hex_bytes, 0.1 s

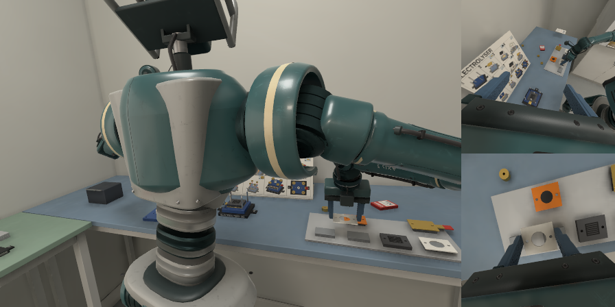R 311 347 649, 12 94 32, 93 1 -38, 63. L -100 -9 868, 83 56 0, -8 12 -99, 110. Base. Camera 419, -2 20 98, 100 8 0

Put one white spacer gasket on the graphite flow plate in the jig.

8576E57BE8038017F9786800800800800800800000800800800
